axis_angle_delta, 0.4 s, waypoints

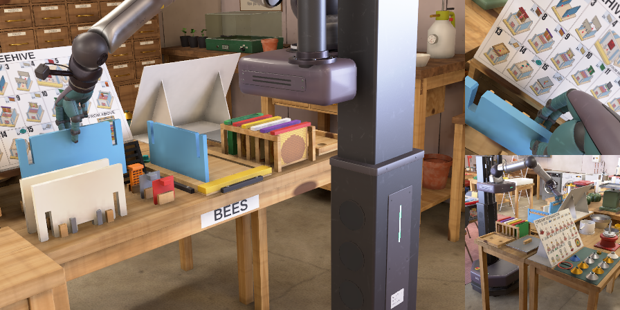R 489 401 177, -1 2 -100, 100 -2 -1, 17, tips 15 30 124, 23 62 125, 6 62 125, -10 43 56, -22 42 51. Base. Camera -789 969 501, 74 -62 -28, -65 -76 -5

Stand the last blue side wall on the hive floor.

position: 0.0 -1.3 7.2; rotation: -0.05 -0.15 0.99 3.1; gripper: 0.3; thumb: 0.2 2.6 -1.0; index: -0.2 -1.4 -0.5; middle: 0.0 -1.2 -0.5; ring: 0.0 0.0 0.0; little: 0.1 0.0 0.0
base: 0.0 0.0 0.0
